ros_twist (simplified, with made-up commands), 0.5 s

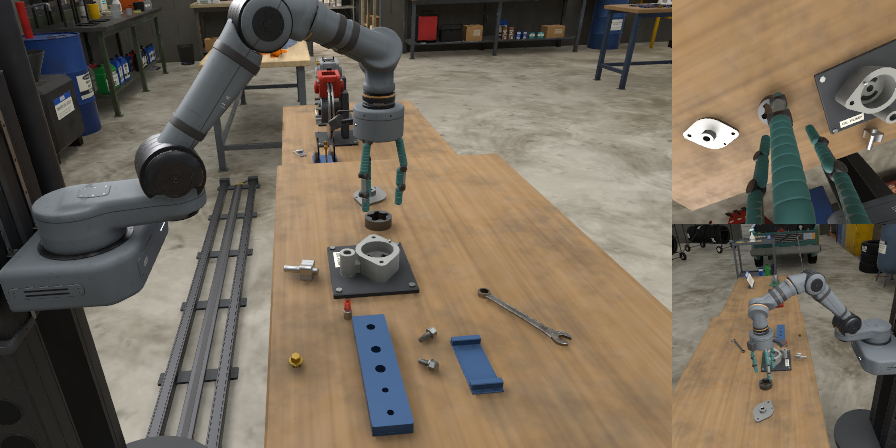R 596 171 74, -1 0 -100, 33 -94 0, 74. Base. Camera 438 -808 525, 6 89 -46, 100 -8 -3

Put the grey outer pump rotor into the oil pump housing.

twist: {linear: {x: 0.015, y: 0.025, z: -0.029}, angular: {x: -0.01, y: 0.00, z: 0.01}}
gripper: {position: 0.074}
cmd_vel: {linear: {x: 0.000, y: 0.000}, angular: {z: 0.000}}
